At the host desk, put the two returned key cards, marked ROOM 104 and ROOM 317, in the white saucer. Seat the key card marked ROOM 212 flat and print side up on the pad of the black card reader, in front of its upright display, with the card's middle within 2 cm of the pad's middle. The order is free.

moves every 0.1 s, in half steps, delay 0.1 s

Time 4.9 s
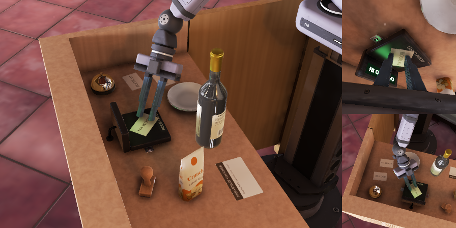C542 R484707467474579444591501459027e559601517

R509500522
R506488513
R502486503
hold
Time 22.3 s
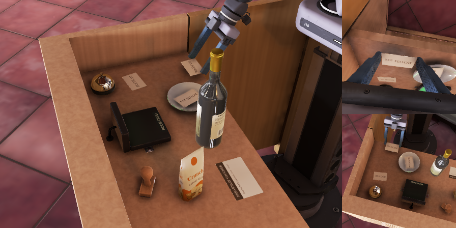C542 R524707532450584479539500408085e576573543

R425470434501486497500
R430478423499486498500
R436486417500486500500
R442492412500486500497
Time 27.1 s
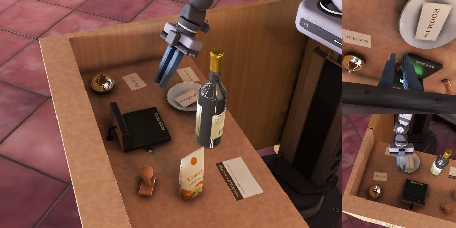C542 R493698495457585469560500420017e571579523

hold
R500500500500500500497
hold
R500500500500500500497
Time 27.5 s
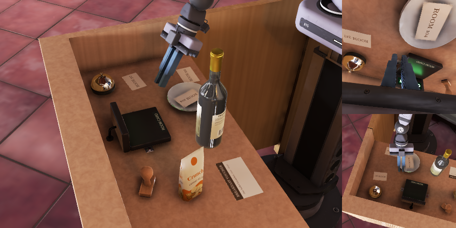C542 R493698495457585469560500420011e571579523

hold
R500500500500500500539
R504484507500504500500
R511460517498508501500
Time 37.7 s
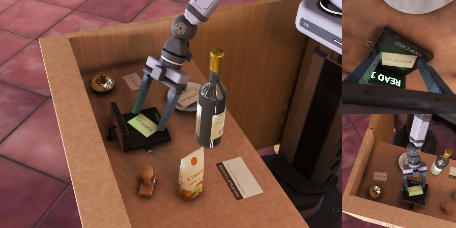C542 R485707463464586463571500430092e564595508

hold
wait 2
R495476515498506501500
R486454535497512502500
R474450564496518505500
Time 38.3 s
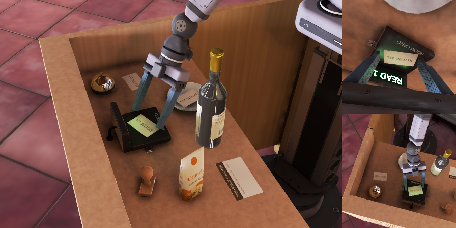C542 R484704465462585463569500428092e564593508

R466466588494522506500
R460482601494522506500
R460494606497522507500
R460502606497522507500
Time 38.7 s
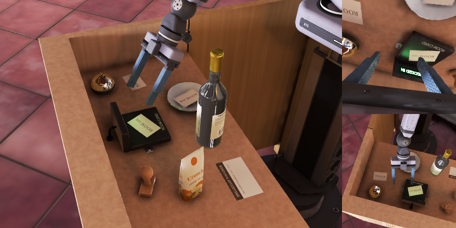C542 R477698484453582467557500418092e565587517

R461506603495522508500
R462514600495522508500
R467518590497520507500
R472516572499516506500
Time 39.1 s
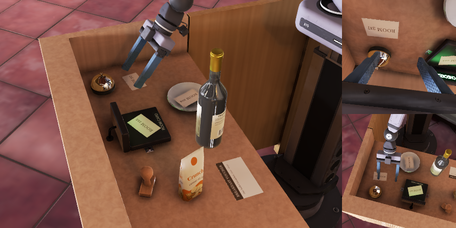C542 R470700506444578472544499410092e563589527

R480514551500512504500
R488508526499508503500
hold
hold
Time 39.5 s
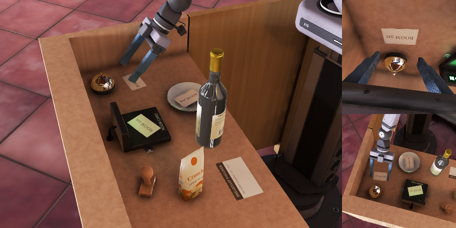C542 R466702515440577476537499407092e561593531

hold
R500500500
R499502498500500500460
R492512495500500500460
R483524492500498500469
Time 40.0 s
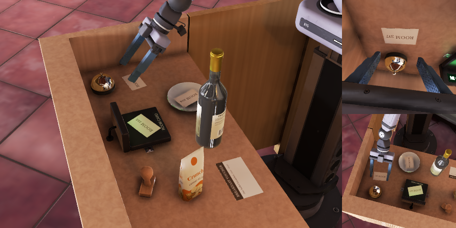C542 R466702515440577476537500407074e561593531

R480532491
R486534492
R491530496
R493526497
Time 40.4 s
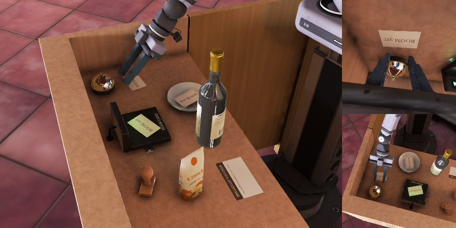C542 R463708514441577476537500407043e558599530

R496522498
R500516500
R517510508500506500500
R534510516502514499500
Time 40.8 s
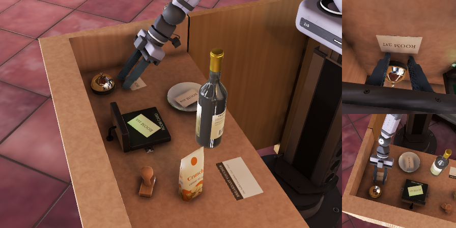C542 R462712513440576476537500407043e557603530

R555512524501516497500
R568510525501514494500
R576512527500514493500
R583510526502512492500
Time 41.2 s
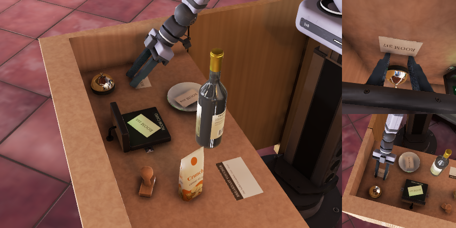C542 R470712517437576482528500404043e559597530

R587510525502508492500
R589510522501502490500
R591510520501500490500
R591510520502496489500
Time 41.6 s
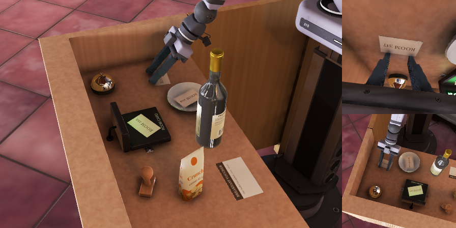C542 R487712522439578486523500403043e563589531

R590510519503492486500
R584510518503488486500
R571510514503486486500
R555510512502488489500
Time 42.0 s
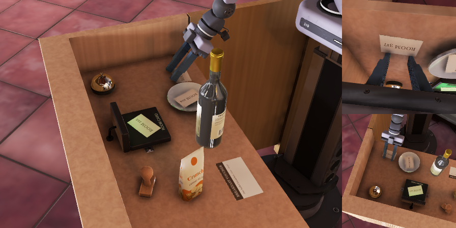C542 R503712526443581484528501404043e567583535

R536510508502490492500
R524508504502494492500
hold
hold
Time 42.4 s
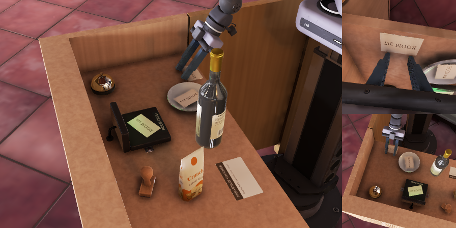C542 R510713527447583481535501406043e569581538

R515508502
R522508505
R526506507
R526506507
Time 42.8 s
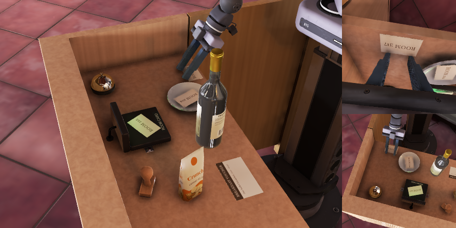C542 R512713528448583481535501406043e569580538

R520506506
R518506505
R515506505
R511504502
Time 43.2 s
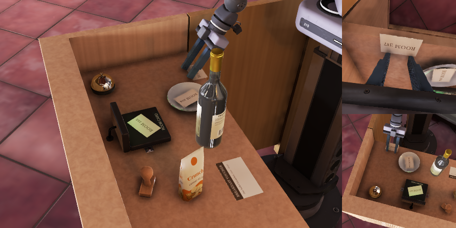C542 R515713529448583481535501406043e570580539

R506496501
R500486500
R497486499
hold
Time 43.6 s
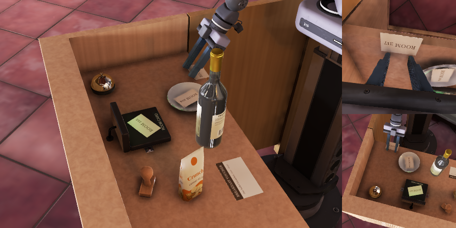C542 R516711529449584481535500406043e571578539

hold
R500500500
R503500501500500500540
R509498504500500500540
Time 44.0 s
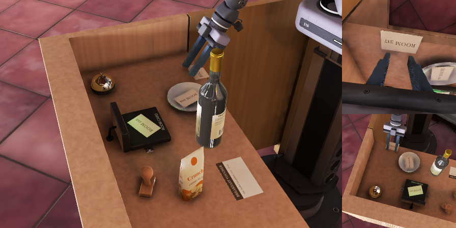C542 R516711529449584481535500406043e572578539

R516496506500500500540
R526496512498500501514
R534498516
R537500517500500500500
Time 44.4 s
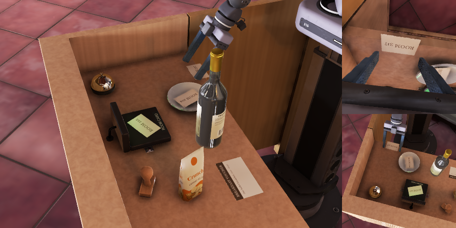C542 R520710530449584481535500406096e573576541

R536502515
R528508511
R520512509
R510516505
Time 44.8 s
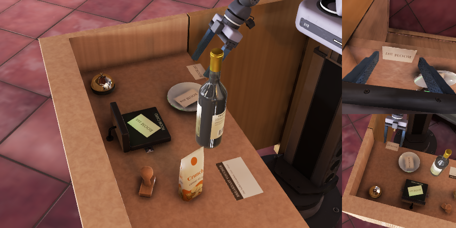C542 R527711534449584481535500406096e574576544

R504518502
R500512500
hold
hold
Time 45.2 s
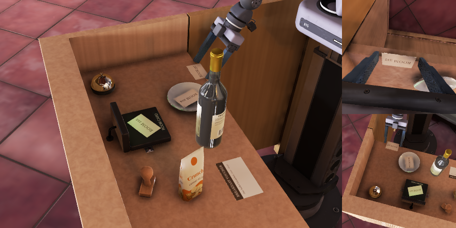C542 R528714534449584481535500406096e572579546

R500500500500500500497
hold
hold
R500500500500500500497
hold
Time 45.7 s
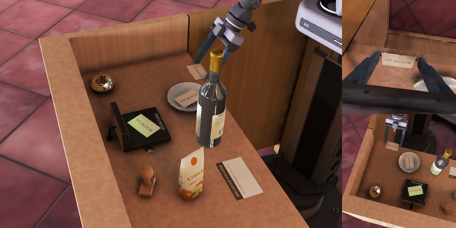C542 R528714534449584481535500406093e572579546

R500500500500500500497
hold
R500500500500500500497
hold
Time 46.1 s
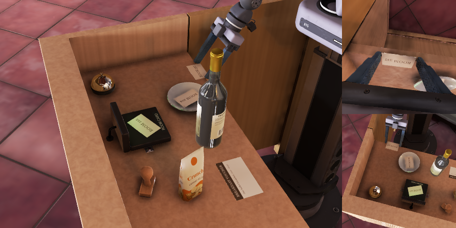C542 R528714534449584481535500406087e572579546

R500500500500500500497
hold
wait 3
R497480495
R493456488501502497500
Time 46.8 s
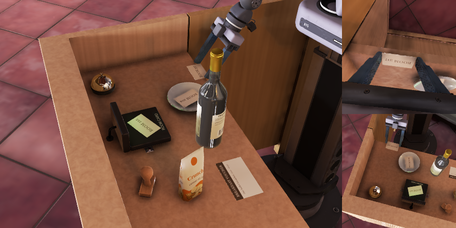C542 R528713534449584481535500406083e572579546

R486440466
R477436441
R473450420501500497500
R474468407502502496500
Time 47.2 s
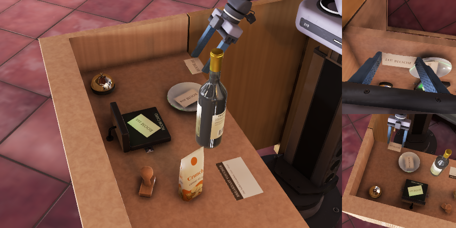C542 R524701525450585482534500406083e580569537

R478486402
R483498402501500497500
R483508414501500497500
R486514426501502497500
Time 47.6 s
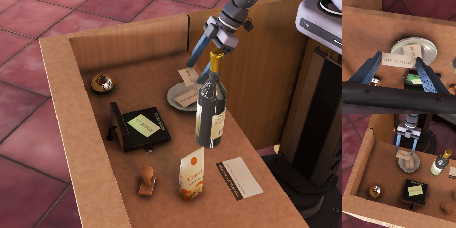C542 R520698504452586483533500406083e583567523

R491520449
R494520468
R496512486
hold
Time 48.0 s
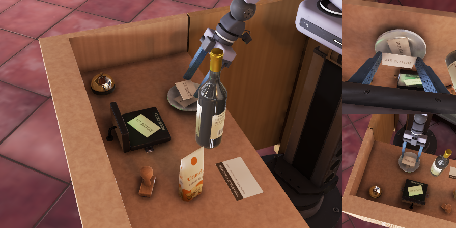C542 R518702495453587484532500405083e580570515

R500500500
hold
R500502500
R500512500
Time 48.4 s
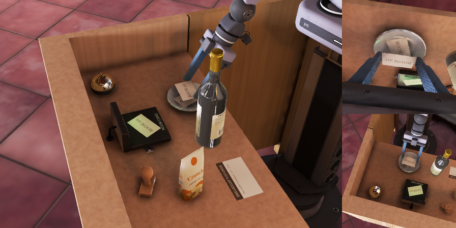C542 R518702494452587484532500405083e580571515

R500524500
R500528500
R500522500
hold
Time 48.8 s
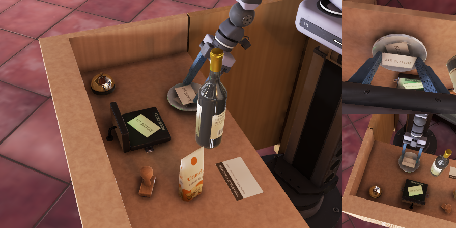C542 R518707494453587484532500405083e577574514

R500502500
hold
hold
R500502500500500500507
hold
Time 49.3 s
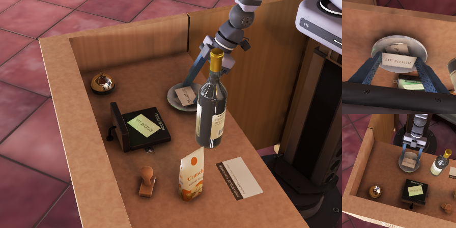C542 R518708494452586484532500405083e576575513

R500500500
hold
hold
hold
R506480501
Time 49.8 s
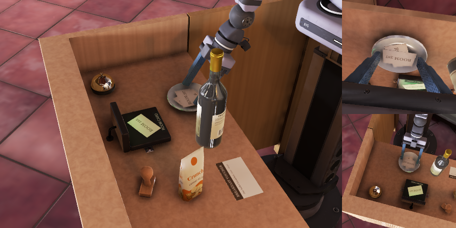C542 R518708494452586484532500405090e576575514

R511456502499500503500
R521436508499500506500
R534430512497500507500
R535434514497500507500
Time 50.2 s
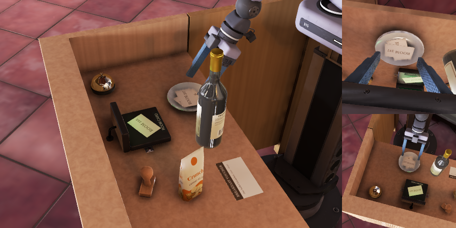C542 R521698495450585483532500405090e582568515

R531446511
R524464508499500503500
R518476505
R511488502
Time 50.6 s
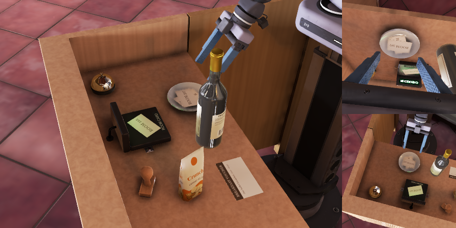C542 R528688498447583482532500405090e595560519

hold
hold
hold
hold
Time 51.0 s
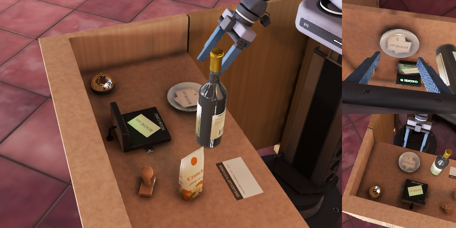C542 R528686498447583482532500405090e597559520

hold
hold
hold
hold
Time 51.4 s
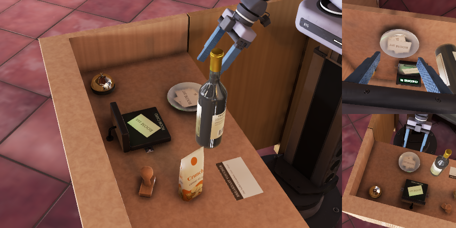C542 R528686498447583482532500405090e597559520

hold
hold
hold
hold
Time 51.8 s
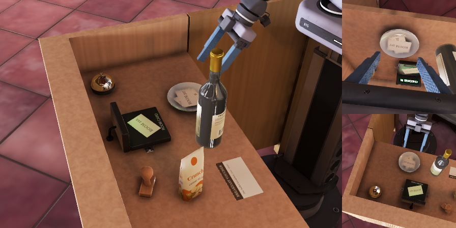C542 R528687498447583482532500405090e597559520

done
